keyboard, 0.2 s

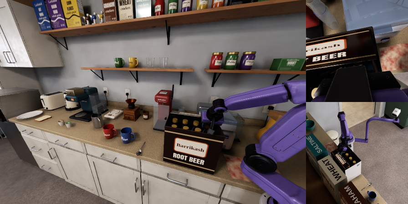R 323 349 519, 18 82 54, 95 0 -31, 30. Camera 566, 0 36 93, 100 0 0

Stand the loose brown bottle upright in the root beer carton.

> f1 z15
